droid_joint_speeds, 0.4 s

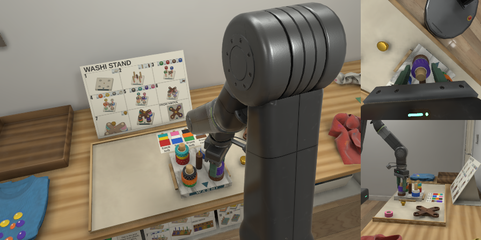R joints -4 31 105 0 45 -41, 456 -39 89, 0 0 -100, -70 71 0, 55. Torso joints 428. Base. Camera 19 176 741, 72 -16 -68, -25 -97 -3

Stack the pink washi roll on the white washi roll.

[0.05, -0.22, -0.11, 0.00, 0.33, -0.05, 0.50, 0.000, 0.000, 0.000, 0.000]
